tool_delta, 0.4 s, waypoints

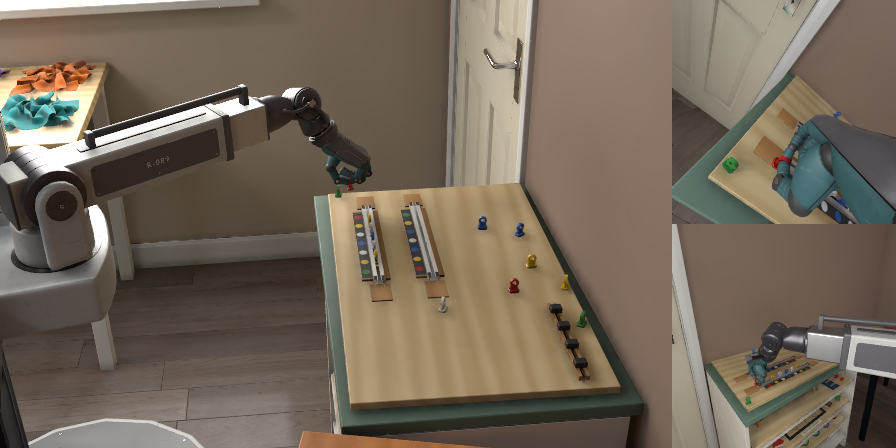R -1 945 1805, -7 100 1, 100 7 6, 0, tips 18 40 104, 20 54 103, 7 32 74, -8 28 67, -17 30 59. Base. Camera 1793, -2 50 87, 100 3 0

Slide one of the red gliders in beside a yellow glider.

R501534522500501510500t505528473i507475473m500501497r500500496l500500500
